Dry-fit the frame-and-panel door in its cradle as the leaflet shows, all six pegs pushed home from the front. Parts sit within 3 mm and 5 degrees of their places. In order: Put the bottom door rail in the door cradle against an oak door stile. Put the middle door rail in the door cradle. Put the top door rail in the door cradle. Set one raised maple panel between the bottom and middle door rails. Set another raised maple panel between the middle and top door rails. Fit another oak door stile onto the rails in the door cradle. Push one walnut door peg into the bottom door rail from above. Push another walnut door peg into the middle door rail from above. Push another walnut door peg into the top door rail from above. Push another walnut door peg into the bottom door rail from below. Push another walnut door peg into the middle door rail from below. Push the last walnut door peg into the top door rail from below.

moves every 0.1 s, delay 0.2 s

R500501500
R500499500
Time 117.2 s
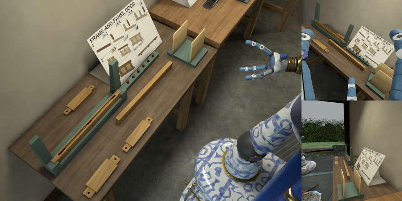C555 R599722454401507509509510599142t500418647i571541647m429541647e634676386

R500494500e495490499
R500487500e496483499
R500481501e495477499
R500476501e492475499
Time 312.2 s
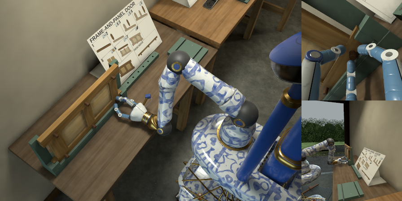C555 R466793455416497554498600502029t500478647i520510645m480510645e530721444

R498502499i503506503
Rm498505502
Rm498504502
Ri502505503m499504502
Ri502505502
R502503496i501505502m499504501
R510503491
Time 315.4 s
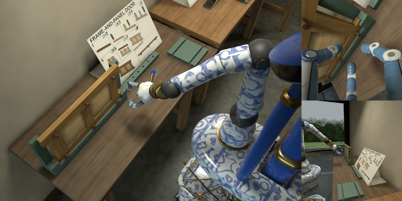C555 R485762442438569538557572461041t500472647i525514647m476514646e589673408

hold
hold
hold
hold
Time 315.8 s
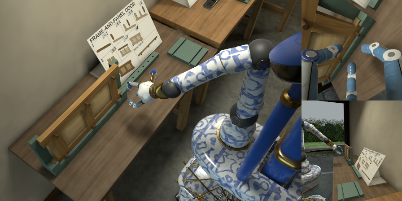C555 R485762442438569538557572461041t500472647i525514647m476514646e589673408

hold
hold
hold
hold
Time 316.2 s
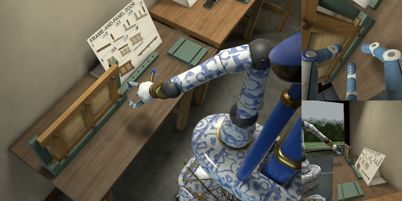C555 R485762442438569538557572461041t500472647i525514647m476514646e589673408

done
